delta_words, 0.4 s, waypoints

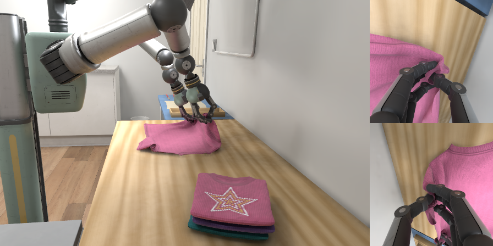R 100 285 1107, 42 91 8, -89 42 -16, 0, tips 0 -5 143, 23 -1 143, 0 13 147, -23 1 143. L 53 342 1346, 50 86 8, 85 -50 15, 0, tips 0 3 144, 23 3 143, 0 -14 149, -23 6 143. Base. Camera 398, 1 27 96, 100 -3 0

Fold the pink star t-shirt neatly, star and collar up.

R left 12 down 4 near 3 tipaway 1 tipright 3 close 1t500511494i500501500m500486495r500499500 L left 3 down 1 tipaway 1 tipright 3t500486492i500501499m500516494r500501500 B499500501
